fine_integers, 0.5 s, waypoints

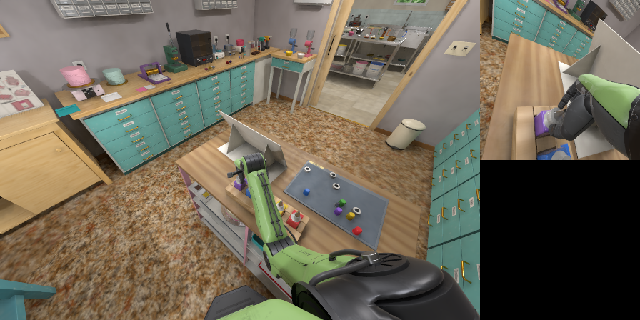R 570 -163 116, 0 0 -100, 100 -3 0, 22, tips 17 21 124, 16 72 125, 7 44 70, -11 42 62. Base. Head -17 46. Camera 127 -24 709, 66 -21 -72, -30 -95 0
56950,-16324,11632,-22525,-21855,26,2168,1659,2130,12427,1559,7156,12518,677,4438,6958,-1066,4244,6168,0,0,0,-3014,8006

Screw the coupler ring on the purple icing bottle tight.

56954,-16342,11581,-22514,-21852,25,361,142,3560,12350,3004,5769,12390,673,4441,6918,-1066,4243,6177,0,0,4,-3008,8004
